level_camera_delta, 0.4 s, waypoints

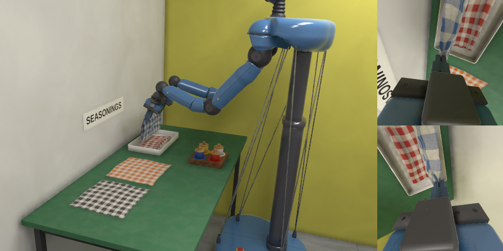R -163 616 2135, -41 90 13, -86 -43 27, 3. L -223 616 1944, -41 90 13, 86 43 -27, 3. Base. Camera 1614, 1 31 95, 100 -4 0

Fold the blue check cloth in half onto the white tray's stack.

R499500498500500500503 L500500498500500500503 B500483500
